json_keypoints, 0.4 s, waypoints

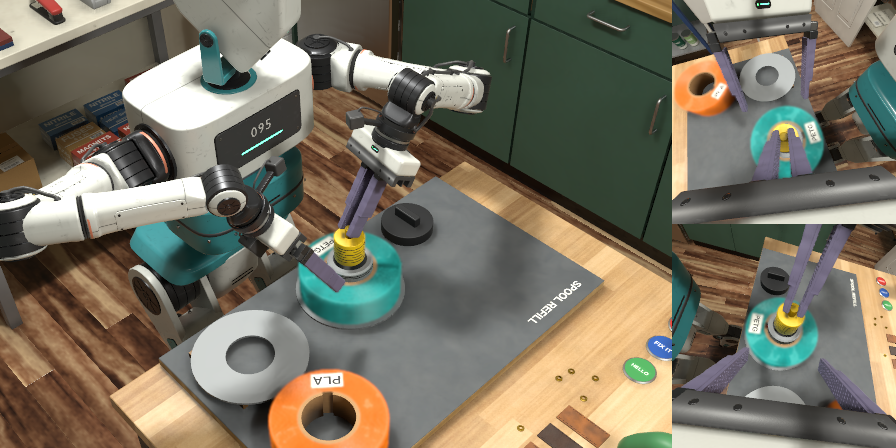R 380 -108 140, 15 49 -86, 99 -7 13, 128. L 388 -16 172, -9 -46 -88, -98 19 0, 15. Base. Camera 1166 -808 1203, -53 51 -68, 71 70 -2
{"right": {"points": [362.7, -166.5, 242.9, 307.1, -102.7, 130.2, 453.5, -112.9, 149.4]}, "left": {"points": [399.0, 39.9, 277.8, 371.0, -12.2, 172.0, 405.2, -18.8, 172.0]}, "base": [0.0, 0.0, 0.000]}

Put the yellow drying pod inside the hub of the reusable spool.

{"right": {"points": [362.7, -166.4, 242.9, 307.2, -102.6, 130.1, 453.6, -112.8, 149.4]}, "left": {"points": [399.4, 40.3, 251.7, 374.5, -12.4, 145.9, 402.6, -17.9, 145.8]}}
